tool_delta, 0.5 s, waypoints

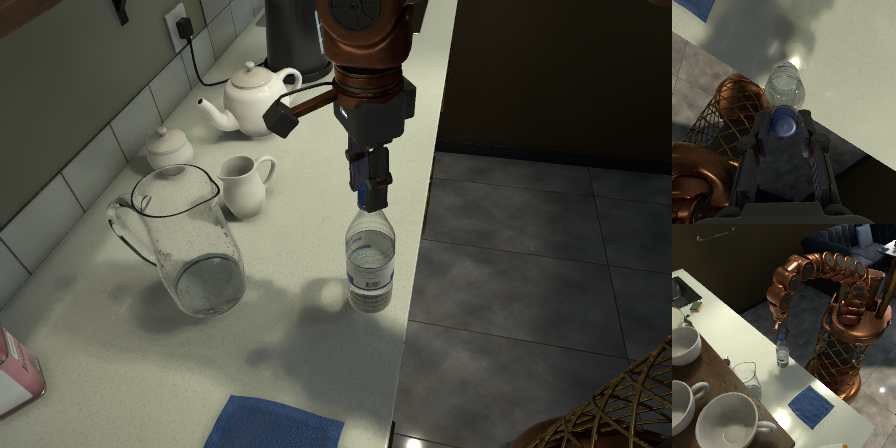R 20 363 409, 0 100 -1, -39 1 92, 30. Camera 584, -4 72 70, 100 5 0

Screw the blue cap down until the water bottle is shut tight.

R501503520499499511470
